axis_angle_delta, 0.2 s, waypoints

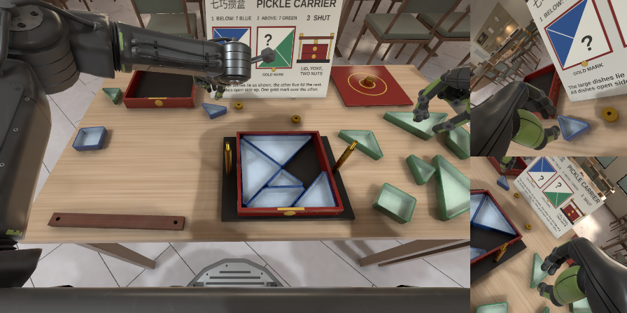R 369 -369 220, -1 0 -100, 92 38 -1, 18, tips 14 30 124, 23 63 126, 6 64 125, -10 40 66, -21 39 59. L 600 59 107, 19 11 -98, -85 -48 -22, 18, tips 15 -30 125, 24 -63 125, 6 -63 125, -10 -40 66, -21 -39 60. Base. Head 0 55. Camera 94 -3 499, 57 0 -82, 0 -100 0

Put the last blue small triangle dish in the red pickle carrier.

right position: 0.0 0.0 0.0; thumb: 0.0 0.0 0.0; index: 0.0 0.0 0.0; middle: 0.0 0.0 0.0; ring: 0.0 0.0 0.0; little: 0.0 0.0 -0.1
left position: 0.0 0.0 -3.4; rotation: 0.13 -0.63 0.77 0.4; thumb: 0.0 0.0 0.0; index: 0.0 0.0 0.0; middle: 0.0 -0.1 0.0; ring: 0.0 0.0 0.0; little: 0.0 0.0 0.0
base: 0.0 0.0 0.0
